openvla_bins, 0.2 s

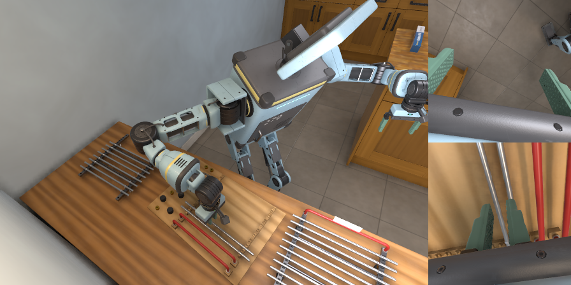R -9 294 925, 3 68 73, -65 57 -50, 18. L 801 -56 1057, 7 70 71, -98 -10 19, 110. Base. Camera 1754, -8 -70 -71

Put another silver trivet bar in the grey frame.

137 147 150 123 133 125 42 128 128 128 128 128 128 255 128 128 128
